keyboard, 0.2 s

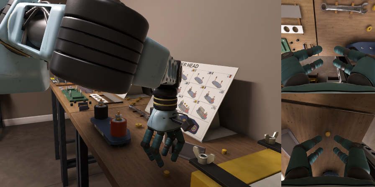R 66 284 529, 1 100 0, -82 0 -58, 28, tips 18 -22 131, 19 22 131, -19 21 131, -19 -22 131. L -148 128 1058, 0 100 -1, 48 -1 -88, 24, tips 19 20 109, 19 -20 109, -19 -19 109, -19 20 109. Base. Camera 334, 1 21 98, 100 -3 0

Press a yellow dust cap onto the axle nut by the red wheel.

R> f12 w1 x9 thumb 0 6 -1 index 0 -10 -3 middle 0 -9 -3 ring 0 9 -3
